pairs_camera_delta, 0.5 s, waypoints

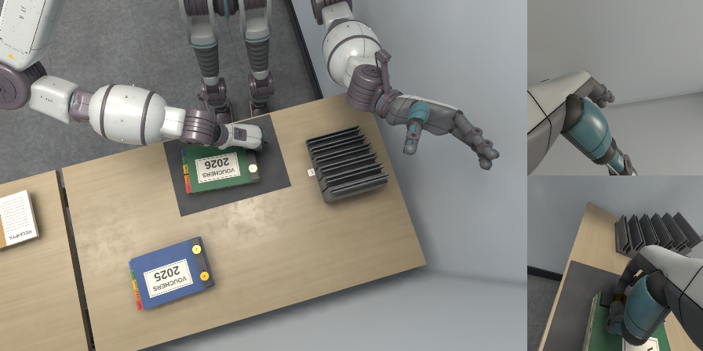R -49 -98 1186, 1 18 98, 100 4 -2, 3, tips 24 42 131, 27 76 133, 9 54 86. L 336 -44 688, -7 71 -70, -99 -10 -1, 119, tips 21 14 152, 30 -130 154, 6 -130 154. Base. Camera 1189, 1 -19 -98

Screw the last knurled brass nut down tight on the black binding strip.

R: position x=-2 y=+1 z=-3 rotation rx=-1.7 ry=+9.5 rz=+48.5 grip=-3 thumb thumb_x=+2 thumb_y=+4 thumb_z=-1 index index_x=+1 index_y=-7 index_z=-2 middle middle_x=+0 middle_y=+1 middle_z=-7 | L: position x=-1 y=+0 z=+0 rotation rx=+0.0 ry=+0.0 rz=-0.1 thumb thumb_x=+0 thumb_y=+0 thumb_z=+0 | base forward=+0 left=+0 turn_left=+0.0
